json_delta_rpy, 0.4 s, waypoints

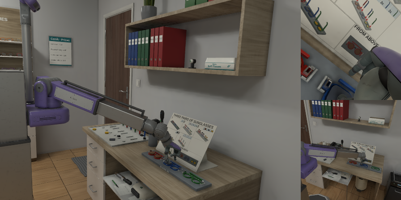R 638 -516 43, -2 0 -100, 100 -3 -2, 24, tips 15 18 121, 15 77 123, 6 37 86, -8 32 78, -18 32 70. Base. Camera -260 -1534 618, 57 81 -15, 82 -57 4

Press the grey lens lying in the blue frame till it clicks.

{"arm": {"position": {"x": 1.8, "y": -0.1, "z": 15.0}, "rotation": {"roll": 0.0, "pitch": -0.9, "yaw": 0.1}, "thumb": {"thumb_x": -0.1, "thumb_y": -1.0, "thumb_z": 1.7}, "index": {"index_x": -0.1, "index_y": -0.1, "index_z": 0.0}, "middle": {"middle_x": -0.2, "middle_y": 0.3, "middle_z": 0.6}, "ring": {"ring_x": -0.1, "ring_y": -0.5, "ring_z": -1.1}, "little": {"little_x": 0.1, "little_y": 0.0, "little_z": 0.3}}}
